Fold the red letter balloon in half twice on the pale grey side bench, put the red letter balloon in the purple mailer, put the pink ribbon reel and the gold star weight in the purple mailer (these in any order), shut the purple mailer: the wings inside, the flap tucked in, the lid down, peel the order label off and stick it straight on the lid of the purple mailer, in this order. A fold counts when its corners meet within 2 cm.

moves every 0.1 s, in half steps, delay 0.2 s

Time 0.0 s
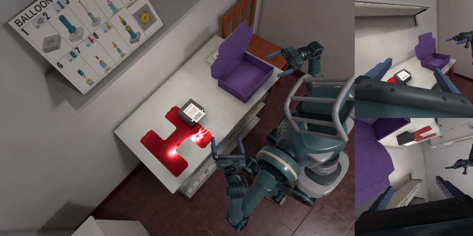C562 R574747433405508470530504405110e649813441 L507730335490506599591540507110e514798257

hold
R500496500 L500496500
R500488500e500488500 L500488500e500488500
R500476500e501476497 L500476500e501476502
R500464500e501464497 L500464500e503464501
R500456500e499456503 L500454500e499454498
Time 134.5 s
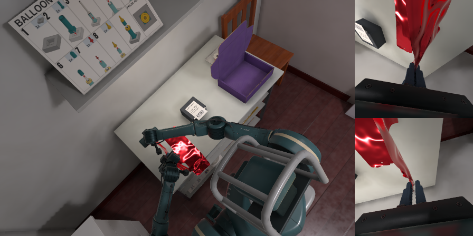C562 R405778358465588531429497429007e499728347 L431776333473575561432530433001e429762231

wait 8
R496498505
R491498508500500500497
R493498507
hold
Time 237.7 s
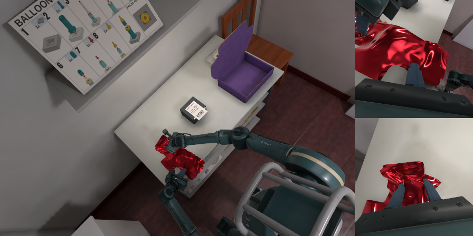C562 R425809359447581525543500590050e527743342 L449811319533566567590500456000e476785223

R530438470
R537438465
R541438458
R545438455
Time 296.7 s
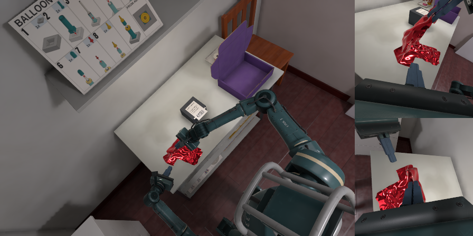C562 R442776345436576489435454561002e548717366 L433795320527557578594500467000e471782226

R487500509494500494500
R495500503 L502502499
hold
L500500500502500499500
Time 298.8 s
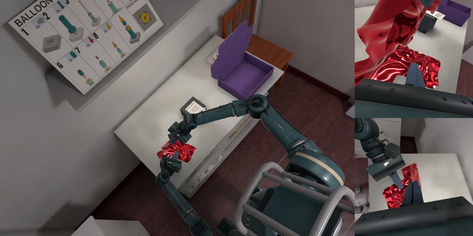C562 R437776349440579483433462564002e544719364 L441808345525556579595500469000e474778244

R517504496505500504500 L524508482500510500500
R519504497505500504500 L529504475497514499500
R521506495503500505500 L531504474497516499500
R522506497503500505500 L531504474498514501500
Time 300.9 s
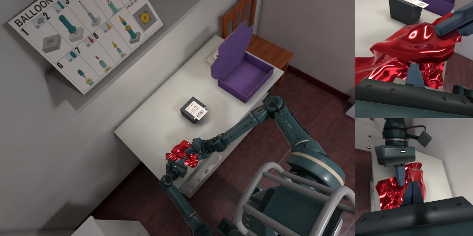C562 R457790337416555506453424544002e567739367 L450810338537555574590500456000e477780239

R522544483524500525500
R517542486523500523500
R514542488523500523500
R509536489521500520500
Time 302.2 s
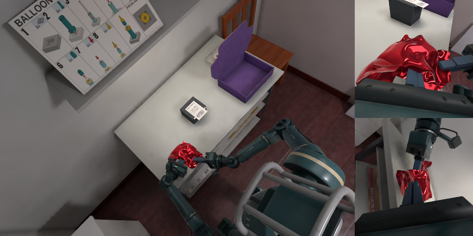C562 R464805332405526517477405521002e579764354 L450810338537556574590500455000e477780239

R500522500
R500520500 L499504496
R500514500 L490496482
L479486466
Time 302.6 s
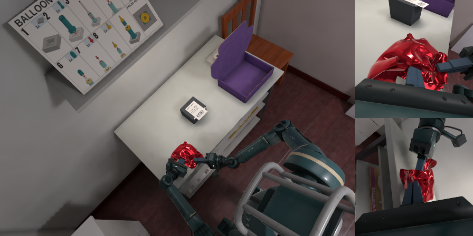C562 R464808332405526516477405521002e579766352 L450810338537556574590500455000e477781239

L471478457
L470476453
L473470456
L480460463498502501500
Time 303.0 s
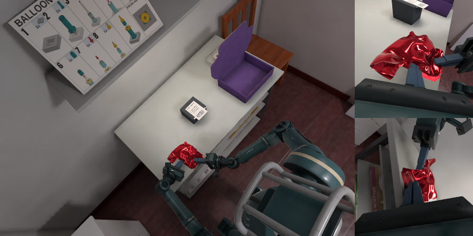C562 R464809332405526516477405521002e579766352 L445807330537556574590500456000e475782233

L494448480497504502500
L510442500494504502500
L531450528496506501500
L545464545498506501500
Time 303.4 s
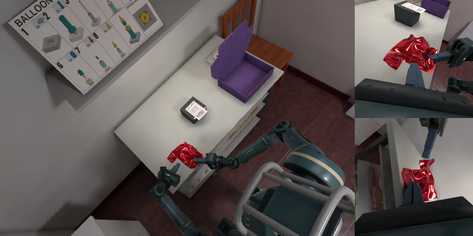C562 R464809332405526517477405521002e579766352 L443796325537558572589500454000e472781231

L553480553500504500500
L553492556500502500500
L551508557500502500500
L547522555e516498528
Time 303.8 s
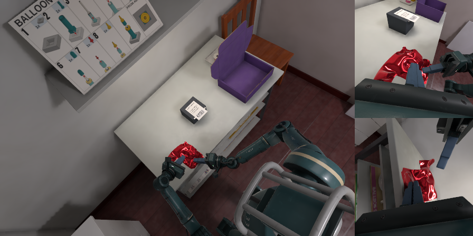C562 R464809332405526517477405521002e579766352 L453791336539559570587500451000e474779239

L535536544e513498520
L516542530
L500546522
L491546518
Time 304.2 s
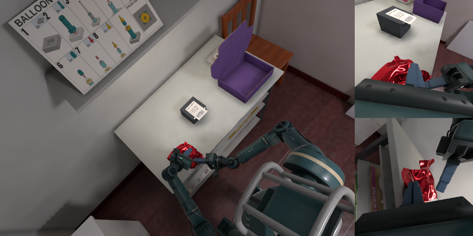C562 R464809332405526517477405521002e579767352 L461798345540559570587500451000e477779244

L482538520
L477530523
L475522524
L474516525
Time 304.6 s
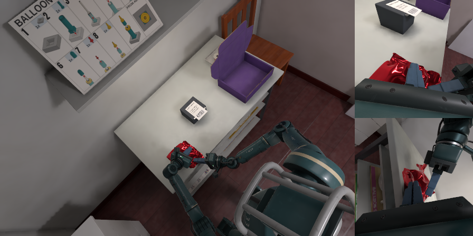C562 R464809332405526517477405521002e579767352 L458806350540559570587500450000e476776248

L471510525
L470506527
L470506527
L472504523
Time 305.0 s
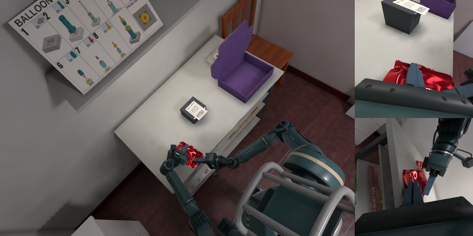C562 R463809332405526517477405521002e579767352 L452809355541559570587499450000e471770254

L481504515
L492504506
hold
hold
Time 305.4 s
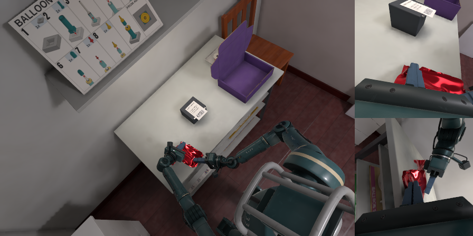C562 R463809332405526517477405521002e579767352 L449809358541559570587499450000e469764259

hold
hold
hold
hold
hold
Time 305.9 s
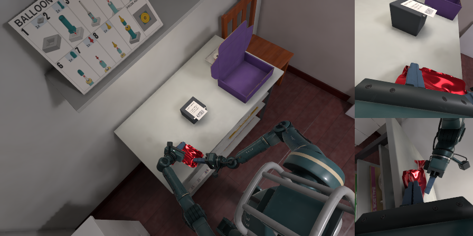C562 R464809332405526517477405521002e579767352 L448809358540559570587500451000e468764259

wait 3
L487508499497496502500
L475508495493492504500
L473490492
L473470489
L468472485
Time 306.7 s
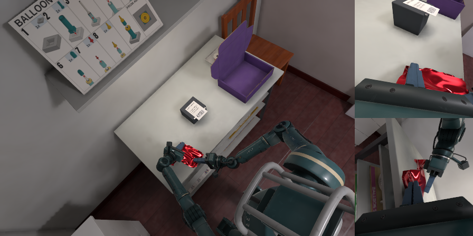C562 R463809332405526516477405521002e579767352 L446809357537561570588499453000e468764258

L468492478
L479520483
L489534491
L493506493
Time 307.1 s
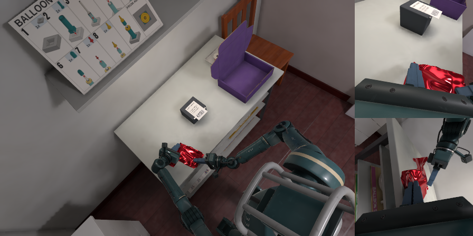C562 R464809332405526516477405521002e579767352 L440806354536562570589500454000e465764256

L488474486
L482474476
L475494471
L481522479
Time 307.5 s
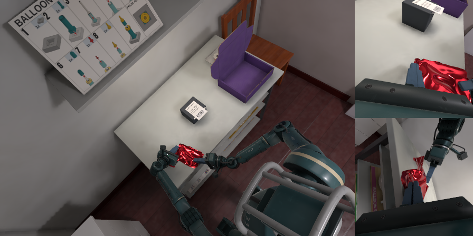C562 R464809332405526516477405521002e579767352 L438805351536562570589500454000e464765254

L490534490
L496506491
L493474483
L485474471
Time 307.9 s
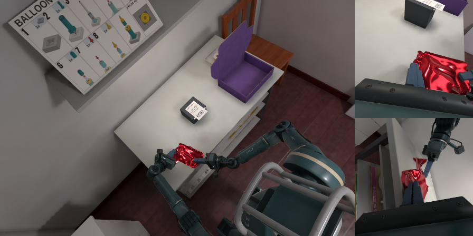C562 R464809332405526516477405521002e579767352 L434809347537561570589500454000e463766252

L483494468
L487522477
L492532488
L495506489
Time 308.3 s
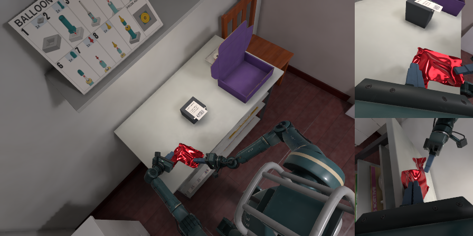C562 R464809332405526517477405521002e579767352 L432806342536562570589500454000e462768247

L495472482
L487472470
L481496465
L486522476
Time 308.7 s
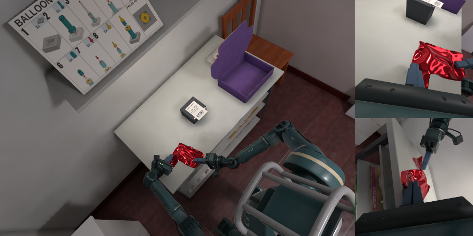C562 R464809332405526516477405521002e579767352 L430805338536562570589500454000e462770244

L494538487
L498530497
hold
hold
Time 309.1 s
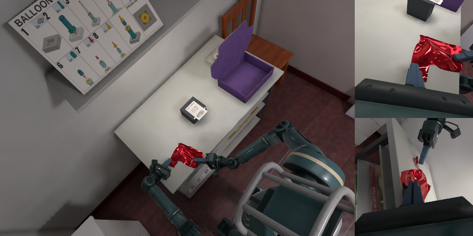C562 R464809332405526516477405521002e579767352 L428810334537561570589500454000e461770243

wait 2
L502492499
L504478499
L517462503e502508489
L533456506498502501500
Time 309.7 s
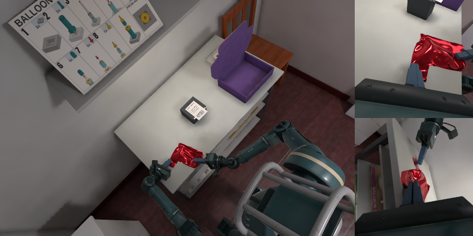C562 R464809332405526516477405521002e579767352 L428809334537561570589500454000e462771242

L558464514
L577476521497504499500
L586482524496504501500
L588486523
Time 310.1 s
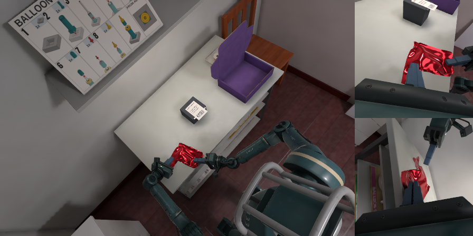C562 R464809332405526517477405521002e579767352 L437801336537563569588500453000e466774241

L579500521498502501500
L567516520
L547532516500502500500
L531540510
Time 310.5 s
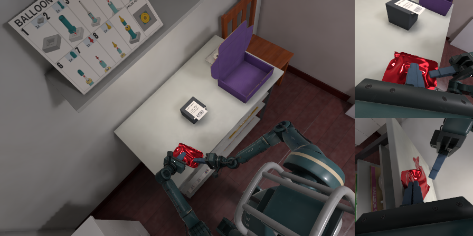C562 R464809332405526517477405521002e579767352 L454800341537565567587500451000e474778242

L515542504
R500500500500500500510 L507540503
R500496500501500502506 L500524500
R502496499501500502504 L499510498
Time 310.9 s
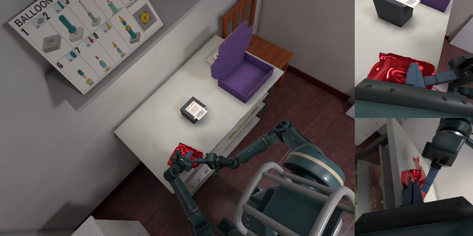C562 R464809332405526517477405521004e579767352 L460808343538564567587500451000e478780242

R502496499501500502500
R500492500502500503510
R500492500
R503494498501500502500
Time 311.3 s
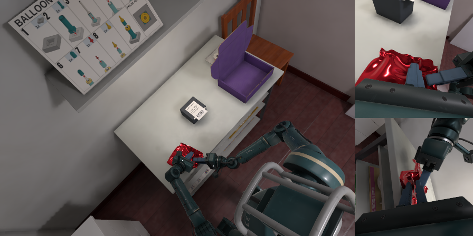C562 R464808332405525517479404520016e580767352 L460810343538564567587500451000e478780242

R513496491502500503500
R524500486504500502500e516502499
R531502481504500502500e519500499
R531502481
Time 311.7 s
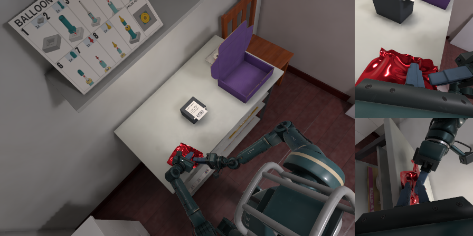C562 R466807330404523517481404518018e582767351 L460810343538564567587500451000e478780242

R531500479
R533500478500500500503
R534498475497500499503
R532498476496500498500 L498498501
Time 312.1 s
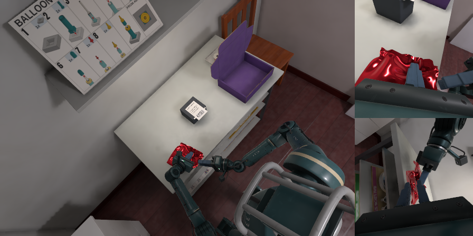C562 R473806326404522518481403517019e587767351 L460810343538564567587500451000e478780242

R522498483498500497500 L493480497
R510498490498500497500 L488458493
R506498494 L487446492
R505498497499500498500 L489450491
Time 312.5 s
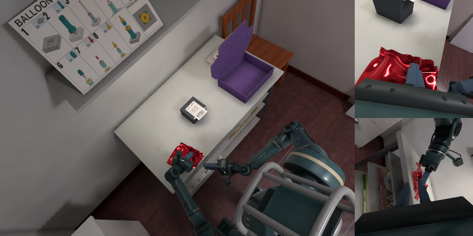C562 R478806322404524517480404519021e590767351 L459808342538564566587500451000e477779242

R503500498 L494468494
hold
L500500500
hold
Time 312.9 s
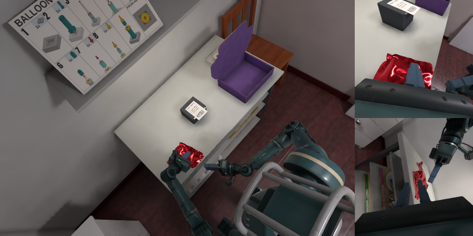C562 R479806321405525517479404519021e591767351 L457799341538564567587500451000e475779241

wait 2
L513498501497504502500
L529496500495508503500
L549492501492514506500
L560492500490518507500
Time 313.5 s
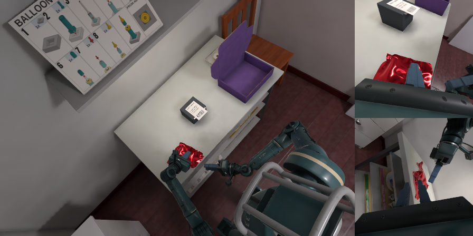C562 R479806321405525517479404519021e591767351 L459799341538566565586500449000e475779242

L555498499492516506500
L539512498493510504500
L522524497
L512530499498502501500
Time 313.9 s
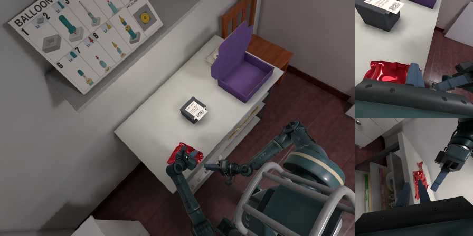C562 R479806321405525517479404520021e591767351 L470798341542571556580500440000e477779244

L504534499
L504536499e500504490
L505538497
L503534498
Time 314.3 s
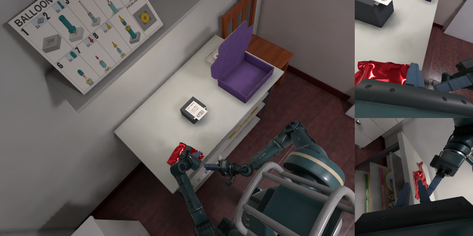C562 R479806321405525517479404519021e591767351 L472805341542572555579500439000e478780243

L502520499
hold
hold
hold
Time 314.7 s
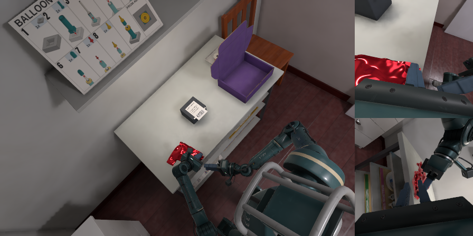C562 R479806321405525517479404519021e591767351 L473810340542572555579500439000e479780242

hold
hold
hold
hold
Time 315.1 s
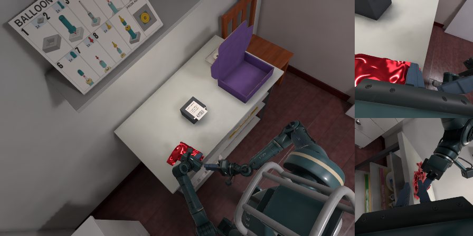C562 R479806321405525517479404519021e591767351 L473810340542572555579500439000e479780242

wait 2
L496488501
L491476501
L487468502502498499500
L479466502
L467464501503494498500
L457464500505490497500
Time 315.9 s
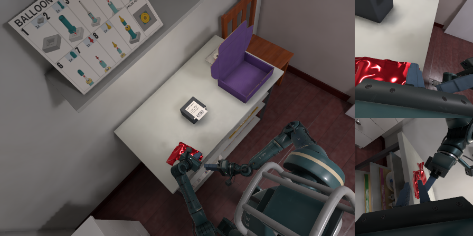C562 R479806321405525517479404519021e591767351 L471806340542572556580500440000e477779242

L460472501505492497500
L470480501505494497500
L483490500
hold
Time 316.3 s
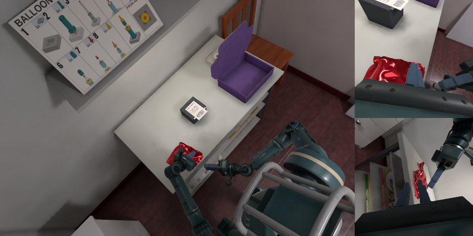C562 R479806321405525517479404519021e591767351 L462799340540569560583500444000e474778243

hold
hold
R499500496501514494509 L488504503500492500500
R499500491502530489518 L475508505502486499500
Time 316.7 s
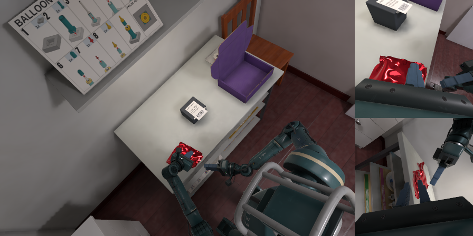C562 R479806321405525517479404519021e591767351 L461798340540568561584500445000e474778242

R498500487503536486500e460536466 L468510507502482499500
R499502488503534486515 L468510507502482499500
R502504492502528489500 L471514507502484499500
R503504493500522490515 L477520506500488500500
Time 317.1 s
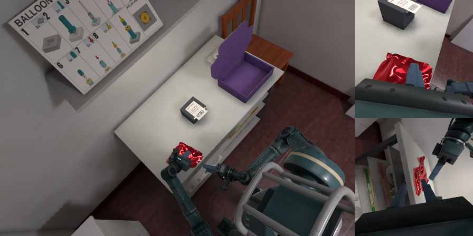C562 R479806319413532538475406523048e584773344 L455800342533567566589500455000e474778242

R503504493500514493500 L488530503500494500500
R504506495499506496516 L494536502
R505506497499500498500 L496540501
R503504498496500498500 L500536500
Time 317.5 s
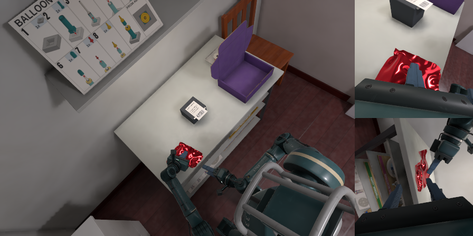C562 R479807318420537547473407525072e581777340 L452806342530567568592500460000e475779242

R502502496 L512524492500504500500
L524512482500510500500
L529506475498514501500
L531504474498516501500
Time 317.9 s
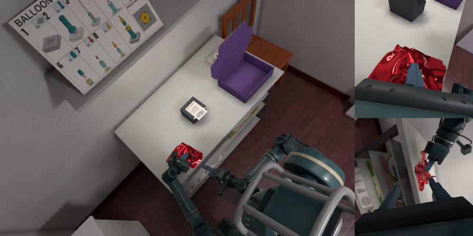C562 R480807317420538547472408527075e581777339 L454810341532566567590500457000e476780240

L531504474497516499500
L530504477499514498500
L519504485
hold
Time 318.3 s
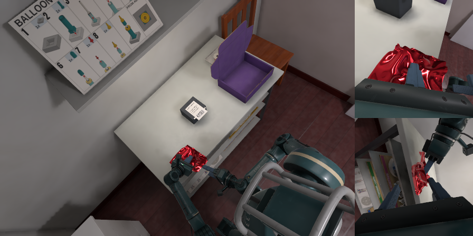C562 R480807317420538547472408527075e581777339 L460810336539567564585500448000e477782237

L503504498497502499500
hold
hold
hold
